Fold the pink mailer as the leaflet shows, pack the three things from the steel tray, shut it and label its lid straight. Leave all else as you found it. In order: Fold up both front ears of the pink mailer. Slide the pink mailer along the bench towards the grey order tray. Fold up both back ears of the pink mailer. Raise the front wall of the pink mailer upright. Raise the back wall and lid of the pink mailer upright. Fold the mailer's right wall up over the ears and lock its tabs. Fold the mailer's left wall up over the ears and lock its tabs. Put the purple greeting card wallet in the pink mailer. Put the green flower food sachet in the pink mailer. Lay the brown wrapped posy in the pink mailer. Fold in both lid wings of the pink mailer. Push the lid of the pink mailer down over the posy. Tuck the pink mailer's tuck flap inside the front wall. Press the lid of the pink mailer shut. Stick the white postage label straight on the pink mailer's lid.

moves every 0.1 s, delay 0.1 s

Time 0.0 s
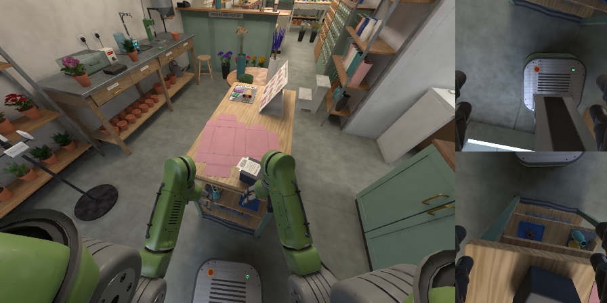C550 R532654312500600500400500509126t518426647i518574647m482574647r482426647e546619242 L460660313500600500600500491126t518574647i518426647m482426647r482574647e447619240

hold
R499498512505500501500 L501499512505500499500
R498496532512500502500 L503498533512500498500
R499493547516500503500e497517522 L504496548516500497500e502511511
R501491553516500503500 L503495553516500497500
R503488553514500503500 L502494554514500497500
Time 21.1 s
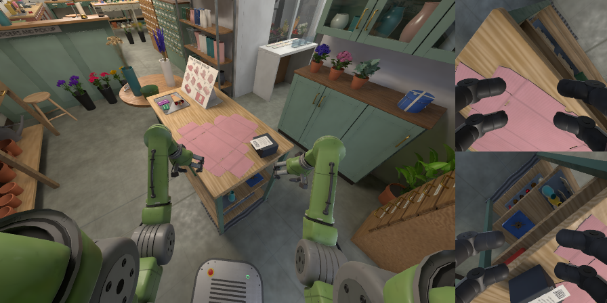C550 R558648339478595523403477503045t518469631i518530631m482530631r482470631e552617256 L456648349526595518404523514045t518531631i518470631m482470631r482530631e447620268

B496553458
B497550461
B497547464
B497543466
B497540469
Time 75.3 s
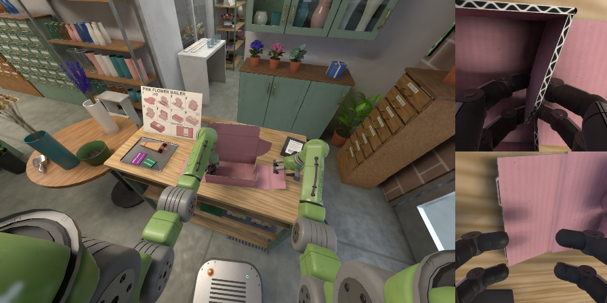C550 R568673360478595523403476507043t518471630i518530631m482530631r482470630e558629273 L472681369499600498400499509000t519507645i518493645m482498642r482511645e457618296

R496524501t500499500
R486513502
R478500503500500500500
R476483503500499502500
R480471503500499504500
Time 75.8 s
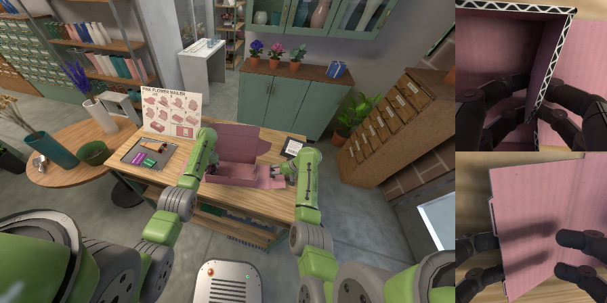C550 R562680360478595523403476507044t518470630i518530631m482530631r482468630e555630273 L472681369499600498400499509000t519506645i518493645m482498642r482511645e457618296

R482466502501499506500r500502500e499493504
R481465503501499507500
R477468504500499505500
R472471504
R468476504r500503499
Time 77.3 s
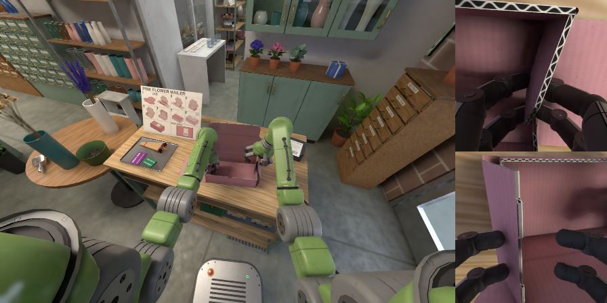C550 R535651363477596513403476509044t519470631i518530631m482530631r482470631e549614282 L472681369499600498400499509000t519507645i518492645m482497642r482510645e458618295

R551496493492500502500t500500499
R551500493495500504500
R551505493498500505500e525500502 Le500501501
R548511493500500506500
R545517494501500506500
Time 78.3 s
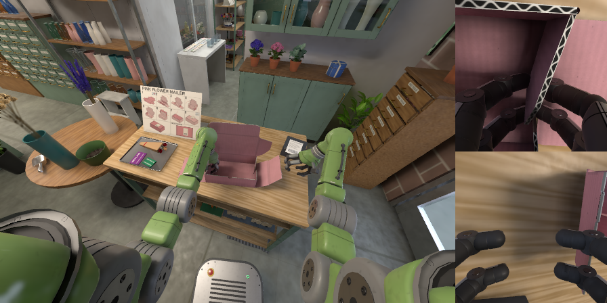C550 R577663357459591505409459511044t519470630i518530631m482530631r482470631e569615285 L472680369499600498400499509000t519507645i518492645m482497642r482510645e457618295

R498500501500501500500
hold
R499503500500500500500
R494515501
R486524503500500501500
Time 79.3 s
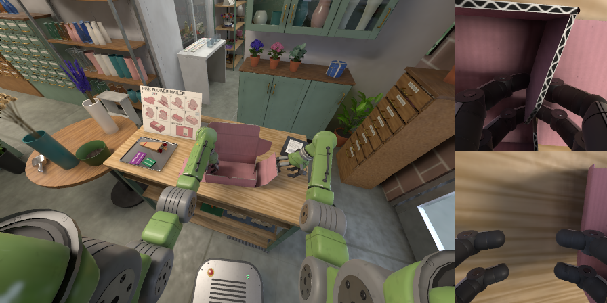C550 R564666359463593505408462511044t519470630i518530631m482530631r482470631e561618284 L472680369499600498400499509000t519507645i518492645m482497642r482510645e457618295

R467486504499500495500
R467488504499500495500
R466490505499500495500
R466496505499500495500
R466502505500500496500i500501500
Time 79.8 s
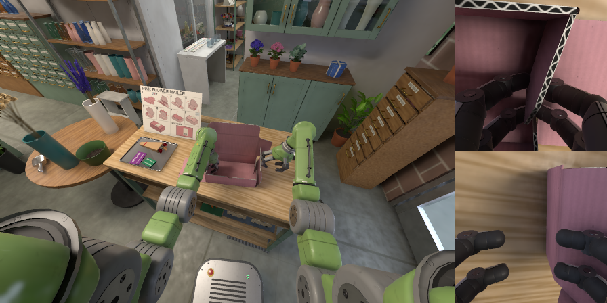C550 R546659361472596504405472512044t519470630i518530631m482530631r482470631e552616284 L472680369499600498400499509000t519507645i518492645m482497642r482510645e458618295

R467509504500500498500
R470514504m500501500
R477521503501499499500
R485527501502500498500i500503501
R490527499505501493500i500504502m500503501
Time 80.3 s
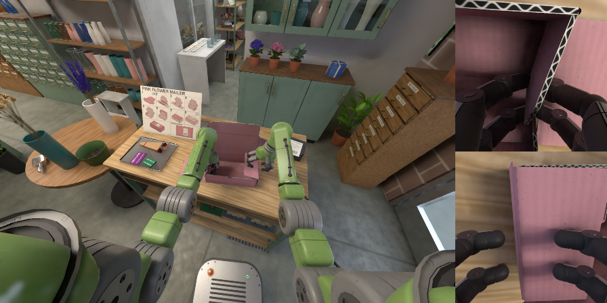C550 R531666363476597505404475511042t519470630i518528629m482529630r482470631e546620284 L472680369499600499400499509000t519507645i518492645m482497642r482510645e457618295

R493522499510501489500
R497517500513501487500m500501500
R499515503514501487500m500499500
R501513505514502488500t499500500i500500501m500499500
R503511505515502490500
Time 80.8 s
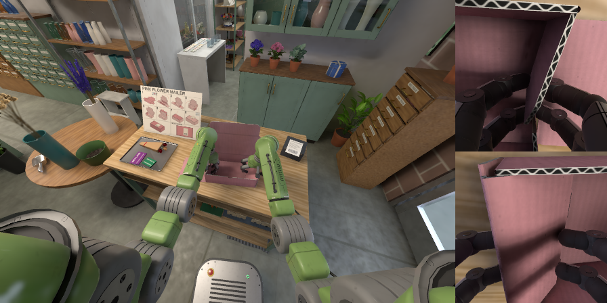C550 R529675364495597524401492510047t519469630i518533631m482531630r482469631e542630273 L472680369499600498400499509000t519507645i518493645m482497642r482510645e458618295

R506507505517502493500i500499500
R508504505518501495500i500498500
R510503505519501496500i500497500
R510502505518501496500
R507501503511500497500i500496500
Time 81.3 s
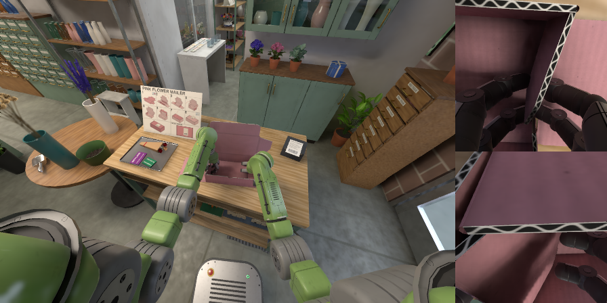C550 R533677368506585553401499512048t518469630i518533631m482530630r482469631e543638259 L472680369499600498400500509000t519507645i518493645m482497642r482510645e458618295

hold
R502501500501500500500i500495499
hold
Ri500495499
Ri500495499
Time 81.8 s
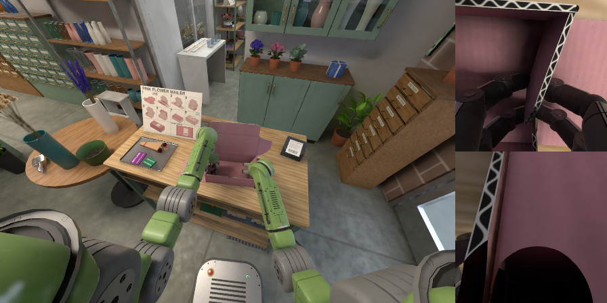C550 R534677368507581559401500512047t518469630i518532631m482530630r482469631e543639257 L472680369499600498400500509000t519507645i518493645m482497642r482510645e458618295

R501500501t500504500i500498500m500497500r500503500
R501500501500501499500t500506500i500501500m500495500r500505500 L500509497500500499500i500511496m500508497r500490497
R502500501m500495500r500505500 L500506497501500499500
R502499501500501498500t500504500m500495500r500505500 L500503497501500500500
Ri500499500m500495500r500505500 L501501497502500500500r500489496
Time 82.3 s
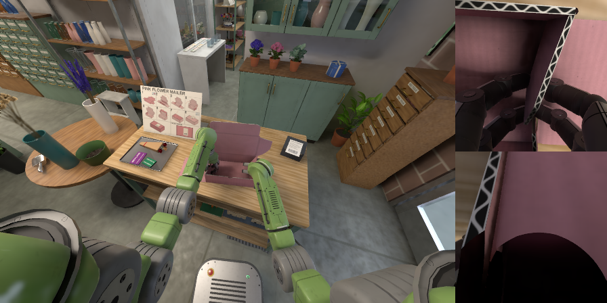C550 R534677368509581559401501513043t518475630i518534631m482526630r482474630e543639257 L472680369500600500400500509000t519506645i518492645m482496643r482510645e457618293

R501499499499501499500m500495500r500505500 L501499497503500499500
R502500498499501498500t500496500m500501500r500505500 L500497497
R501501499500501499500m500501500r500505500 L500497498501500500500
R500504499r500505500
R501505499r500505500
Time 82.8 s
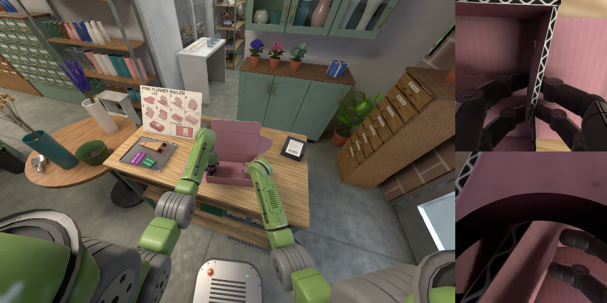C550 R535677368511581558401503515044t518473630i518533631m482524631r482481630e543639257 L472679368500600503400500509000t519506645i518492645m482496643r482510645e457619290

R501505499r500505500
Rt500505499i500494499m500495498r500504498
Rt500510497i500486495m500487494r500510494
Rt500514495i500479492m500480490r500516490
Rt500511495i500480491m500480490r500518489
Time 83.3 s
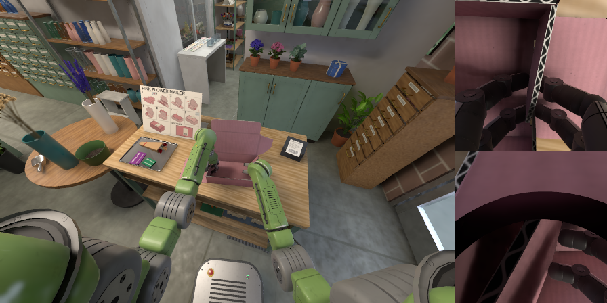C550 R535679368511581558401503515037t518477629i518530631m482523630r482484630e543639257 L472679368500600503400500509000t519506645i518492645m482496643r482510645e457619290

Rt500506498i500485494m500484492
Ri500490496
Ri500492497m500489494
Rm500489494
hold
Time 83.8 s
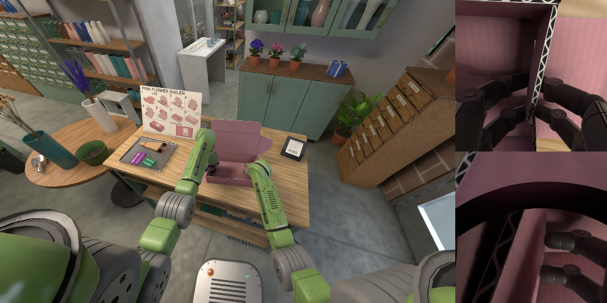C550 R535679368512581558401503516018t518485627i518519628m482515627r482486629e542639257 L472679368500600503400500509000t519506645i518492645m482496643r482510645e457619290

R499500499
hold
hold
R498501499
hold
hold
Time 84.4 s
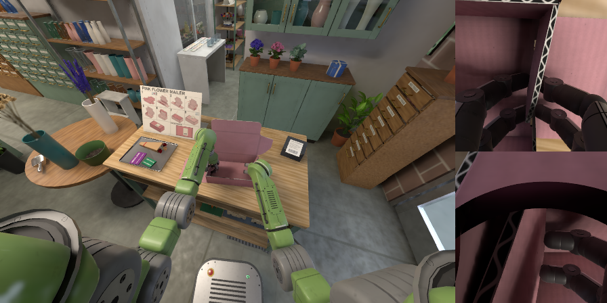C550 R535679368512581558401503516017t518485627i518519628m482515628r482486628e542639257 L472679368500600503400500509000t519506645i518492645m482496643r482510645e457619290

R499504499t501502499i500494497m500490495r500515492
R499507499t501500500i500496498m500492496r500513493
R499509499i500498499m500493497r500512494
R499512499t500499500i500500499m500495497r500511495
R499515498i500501500m500496498r500510495
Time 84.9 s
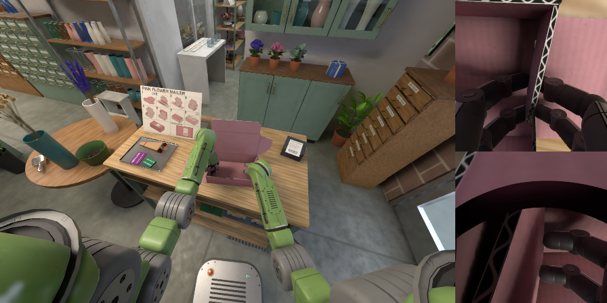C550 R535679369512581558401503516017t519484627i518518627m482515627r482486628e542639258 L472679368500600503400500509000t519506645i518492645m482496643r482510646e457619291

R499517498t500499500i500500499r500510496
R499520498i500501500r500509496
R499521498
R499521499t500499501
hold
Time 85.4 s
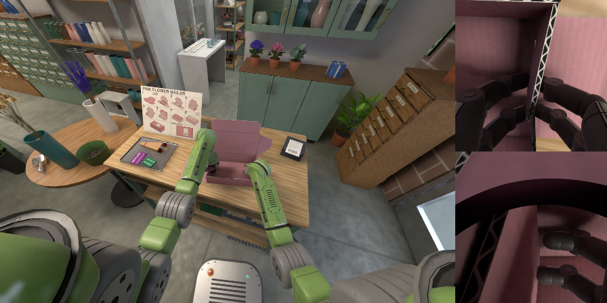C550 R535681369512582556401504516020t519483627i518518627m482512626r482485628e542639260 L472679369500600503400500509000t519506645i518492645m482496643r482510646e457619292

R500517499m500500501
hold
R500515499i500502502m500501501r500509497
R500509499t500499501i500504503m500502501r500507499
R500501499t500498501i500505503m500503501r500506499
R500493499m500504501r500505499
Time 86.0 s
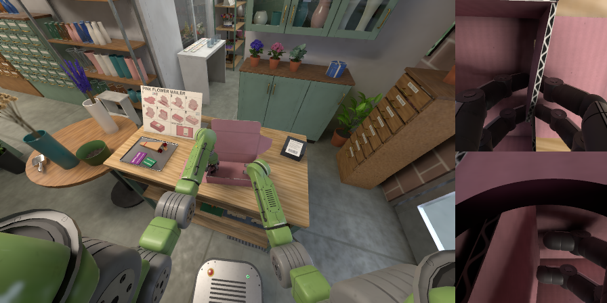C550 R535681369513582556402504517023t519481628i518520628m482514627r482485629e542639259 L472679368500600503400500509000t519506645i518492645m482496643r482510645e457619291

R500488499t500498500i500504501
R500489499
Rt500498500m500501500r500505497
R500497499i500501500r500505497
hold
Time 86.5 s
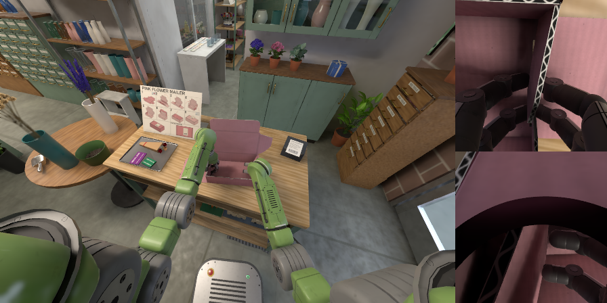C550 R535678368512581557401504516029t519478628i518524629m482518628r482484630e542639257 L472679368500600503400500509000t519506645i518492645m482496643r482510646e457619290

Rm500499500
R500499499500500500500 L500499499
hold
Rt500504500i500497499m500494499r500509497
hold
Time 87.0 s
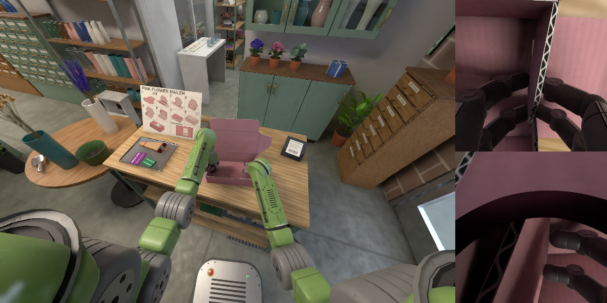C550 R535677368512581557401504516029t519479629i518524629m482518628r482484630e542638257 L472678368500600503400500509000t519506645i518492645m482496643r482510646e457619290

hold
Rm500497499
hold
L500501499
R499500498501498500500 L500502499
R498500498 L500503499
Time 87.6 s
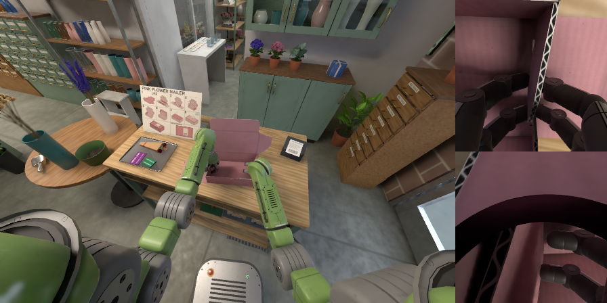C550 R535678368512581557401504516023t519482629i518522628m482515628r482485631e542639257 L472679368500600503400500509000t519506645i518492645m482496643r482510646e457619290

hold
hold
R499500500501499500500 L500503499
R500501500501498500500t500504498i500493498m500492496r500514492
R501502501t500510495i500485493m500484491r500522486 L500503499
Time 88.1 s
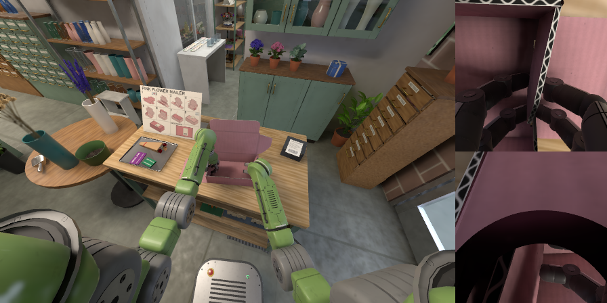C550 R535678368511581558401504514021t519483628i518520628m482514628r482486631e542639257 L472679368500600503400500509000t519506645i518492645m482496643r482510645e457619290

R501502501501498500500t500512493i500482490m500480487r500526481 Lm500508497r500490496
R500501501t500510495i500487493m500485491r500524482 L500503499
R500500501501497501500t499512495i500491498m500482490r500527481 L500504499
hold
Ri500490496r500527480
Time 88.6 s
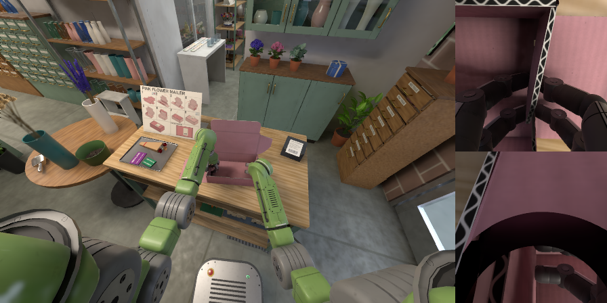C550 R536679369511581557401504513005t518489628i518510624m482510628r482490632e543639258 L472679368500600504400500509000t519506645i518492645m482496644r482510645e457619290

Rt500511492i500489494m500481487
Rr500526478
Rt501509494i500491496m500483489r500524481
R499503499t501506496i500495498m500487493r500520485
R500506499t501504497i500498500m500490495r500517488
R500509499t500502498i500500501m500493497r500515490
R500512499t500501499i500502502m500495498r500513491
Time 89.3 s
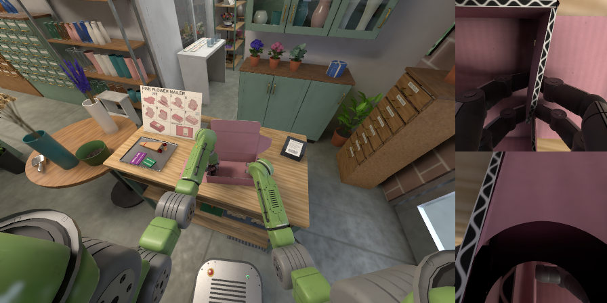C550 R536679369510581558401504512005t519489628i518510624m482510628r482490632e543639258 L472679369500600504400500509000t519506645i518492645m482496644r482510645e457619291

R500515499t499500500i500503502m500496499r500512492
R500518499i500504503r500510494
R500521499i500504502m500497499
R500523499r500510495
Rt501500500m500498499
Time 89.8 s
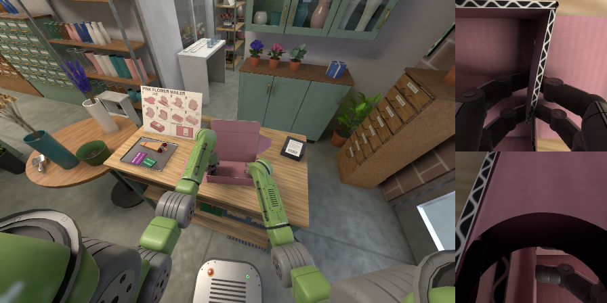C550 R536680371511581557401504513011t518487628i518514628m482510628r482489631e543639260 L473679369500600504400500509000t519506645i518492645m482496644r482510646e457620292

R501522498i500501500r500509496
Ri500501500
Rm500499500
Rt500502499i500499499m500496499r500511495 Lt500502499i500498499m500510485r500504499
R501520499t500507496i500491495m500489494r500519489 L499503501499500500500t500522500i500488498m500520474r500510498
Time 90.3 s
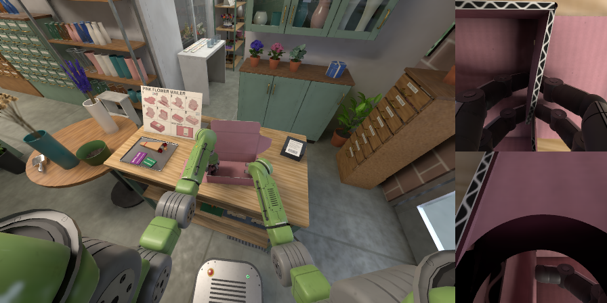C550 R536680371511582556401504513013t519487629i518516628m482510628r482489630e543639261 L473679369500600504400500509000t519506645i518492645m482496644r482510646e457620292

R501518499t500513492i500483490m500481488r500526482 L499502502498500500500t500510497i500503493m500526467r500492492
R501517499m500481487 L499501503497500500500t500501495i500511491m500522473r500482489
R501516499503499500500i500489494 L499500503t500492495i500513491m500517483r500478488
R500515499 L499499503498500500500t500518499i500477491m500461503r500511484
R500514499r500526481 L499499503498500500500t500518491i500474495m500456501r500513481
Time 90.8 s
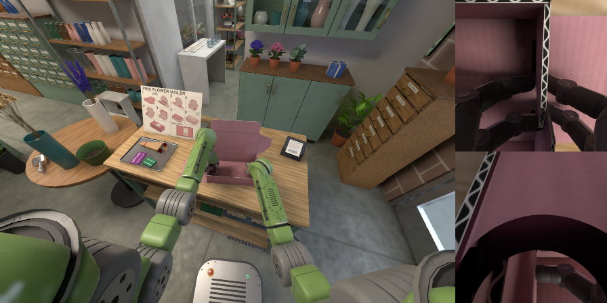C550 R536680370511582556401505513005t519489628i518510625m482510628r482489630e543639260 L472680369500600500400500510001t519515640i518497636m482506627r482522643e457618294

R500512499 L499499503497500500500t500515489i500474495m500454500r500515482
R500511499 L499500502t500503492i500488498m500482500r500507498
Lt500499497i500495499m500499501r500500504
Lt500499500i500499500m500506502r500497506
hold
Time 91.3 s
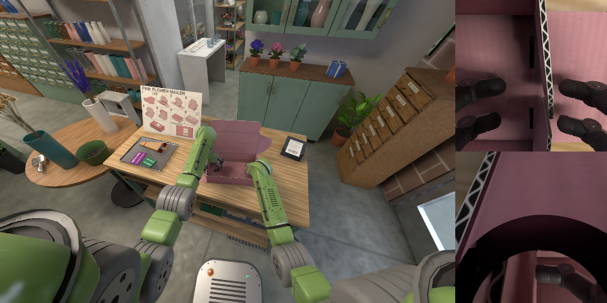C550 R536680370511582556401504512005t519489628i518510625m482510628r482489630e543639259 L471679369500600497400500510046t519531631i518469630m482465629r482532628e457617296

Lm500503501
hold
hold
L499501501
hold
L500501501
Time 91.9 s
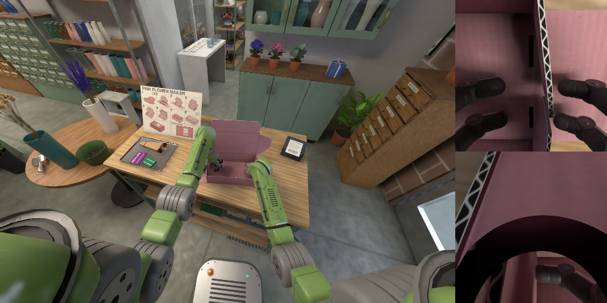C550 R536680370511582556401504512005t519489628i518510625m482510628r482489630e543639259 L471680370500600497400500510046t519531631i518469630m482470631r482530630e457617296

hold
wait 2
R501511499503501499500 L500486500
R501511499502502497500 L500472500
R501511499502503496500 L500466500
R501511499502503497500 L499467500
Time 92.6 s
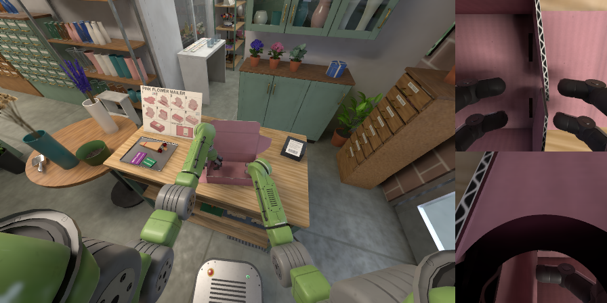C550 R536680370514582556401507514005t519489628i518510624m482510628r482490630e542639260 L471672370500600498400500510046t519531631i518469630m482470631r482530630e457613296

R501510498502502498500 L493472502501500498500
L485479503504501494500
L475488503507501491500
R501510498 L468494504509501488500
L465498505509501488500
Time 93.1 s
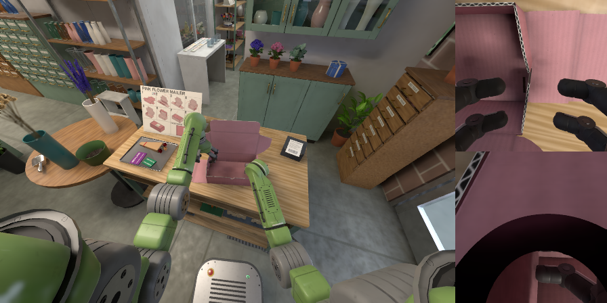C550 R536680370517580557402509516005t519489628i518510624m482511627r482490630e542639259 L463660371510599506401509511046t519531631i518469630m482470631r482530630e450612291

L464500506509501489500
L463507505507500492500
L462514504505500495500
L461520505
L463522504
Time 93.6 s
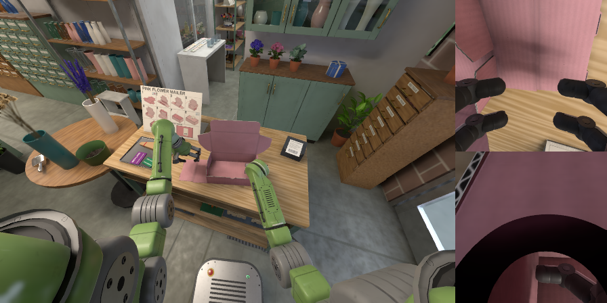C550 R536680370517580557402509516005t519489628i518510624m482511627r482490630e542639259 L443664374526595518404524514046t519531631i518469630m482470631r482530630e440618289

L477514502500500500500
hold
hold
hold
L501500500
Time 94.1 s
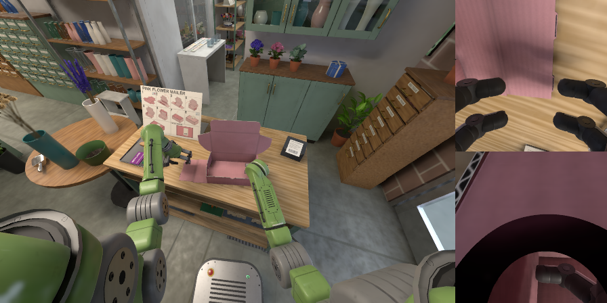C550 R536680370517580558402509516005t519489628i518510624m482511627r482490630e542639259 L435669375526595518404524515046t519531631i518469630m482470631r482530630e438618290

hold
L500510498500499500500
L500527495500498500500
L501534494500498500500
L502528496
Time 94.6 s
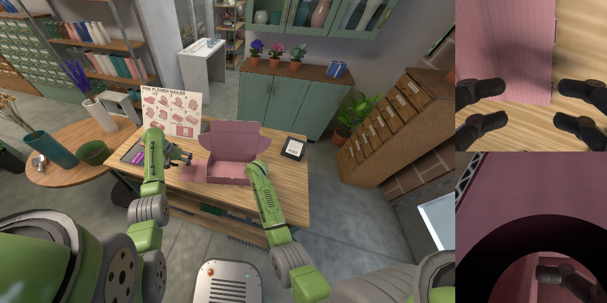C550 R536680370517580558402510516005t519489628i518510624m482511627r482490630e542639259 L435676374526595518404524513046t519531631i518469630m482470631r482530630e438622288

L504518498500499501500
L507507499
L510502498
L511501499
L509498499
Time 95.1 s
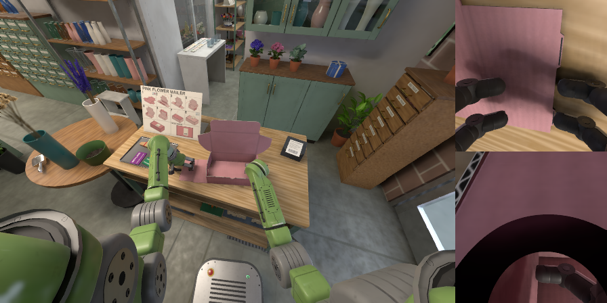C550 R536680370517580558402510516005t519489628i518510624m482511627r482490630e542639259 L438682373525595518403523512046t519531630i518469630m482470631r482530630e440624286

L507492500t500498500
L506487500t499495499
L507482500
L511481499t500492498
L516480500t500491498
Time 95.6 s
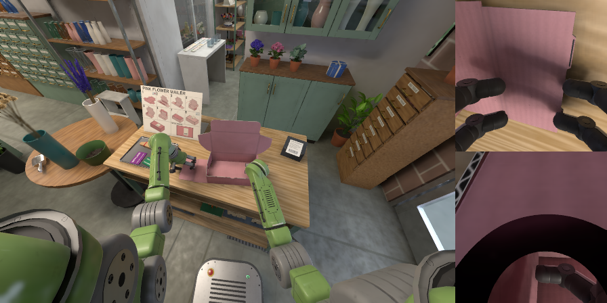C550 R536680370517580558402510516005t519488628i518510624m482510627r482490630e542639259 L440676372525595519403523512051t518536632i518469630m482470631r482530630e441622286

L519481499t500490497
L522484499t500488497
L515489499t500488497
L501494500t500489499
L486501501
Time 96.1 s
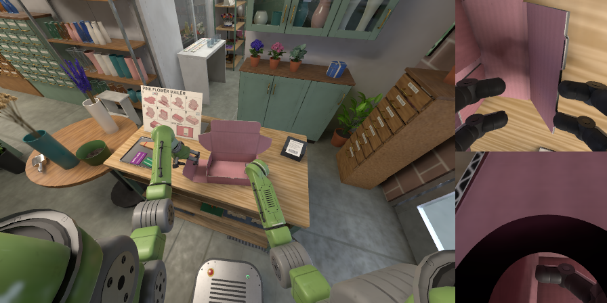C550 R536680370517580558402509516005t519489628i518510624m482511627r482490630e542639259 L446667372524595518403522512042t518527628i518469630m482470631r482530630e442619286

L475507502t501502502
L475516502t501506502
L484524501t500507502
L494527500
L501526499
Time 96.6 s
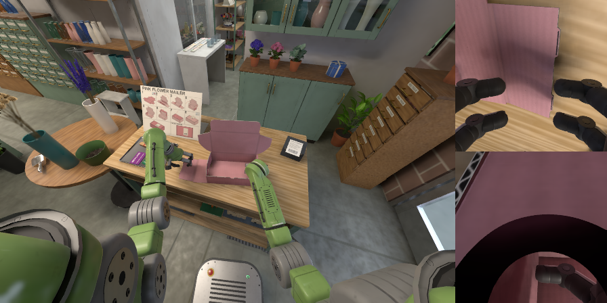C550 R536680370517580558402510516005t519489628i518510624m482511627r482490630e542639259 L436675373526595518404524512044t518529631i518469630m482470631r482530630e439622287

L509518499
L520506499
L524491498501500499500
R501510498 L523477498500501496500r500497500
L520467498499501494500e502492501
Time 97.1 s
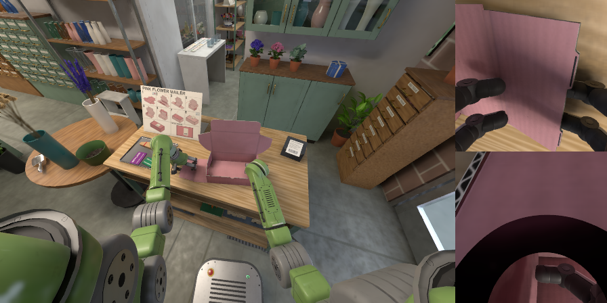C550 R536680370517580557402510516005t519489628i518510624m482510627r482489630e542639259 L443678372527595519404525512045t518530631i518469630m482470631r482532631e441623285

L519464498499501493500r500498500
L521467498500502495500
L525469499500501497500
L531473498
L534477498499500500500r500497499
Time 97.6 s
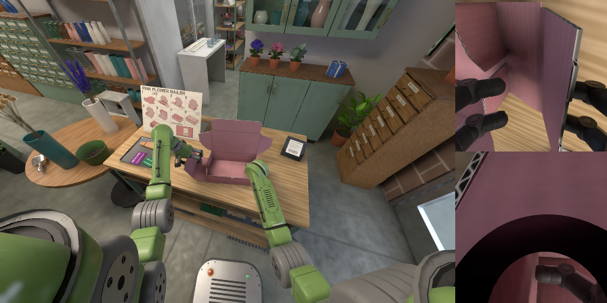C550 R536680370517580558402509516005t519489628i518510623m482510627r482489630e542639259 L455660371535592518406533513046t518531631i518469630m482470631r482532631e444617285

L537482498500500502500
L539486498500500504500
L540492497500499504500
L541498497500499504500t501499499r500501500
L526500498498500504500
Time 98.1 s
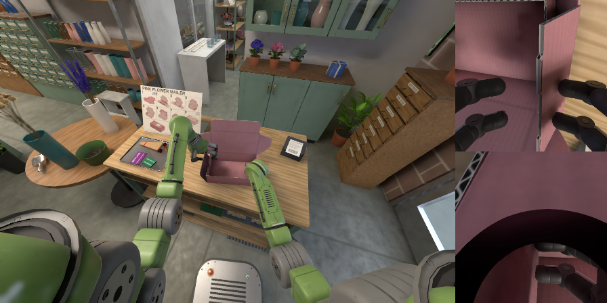C550 R536680370517580558402509516005t519489628i518510623m482510627r482490630e542639259 L475653370529594518405527512046t518531631i518469630m482470631r482529630e452615285

L500498500495500503500t501498499
L475495501493500502500
L459493502491500501500
L451493502490500500500
L448494502490500500500
